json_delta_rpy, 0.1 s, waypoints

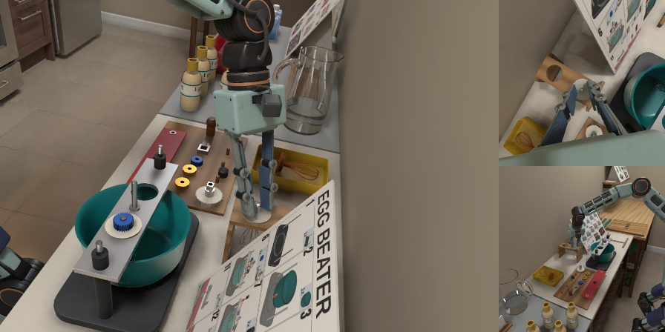R 677 54 947, 26 -28 -92, -72 -69 0, 26. Base. Camera 672 -449 1380, -3 81 -59, 98 15 15

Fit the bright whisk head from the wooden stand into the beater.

{"arm": {"position": {"x": -0.1, "y": 0.2, "z": 0.5}, "rotation": {"roll": 0.0, "pitch": 0.1, "yaw": 0.0}, "grip": 0.00}, "base": {"forward": -0.3, "left": 0.0, "turn_left": 0.0}}
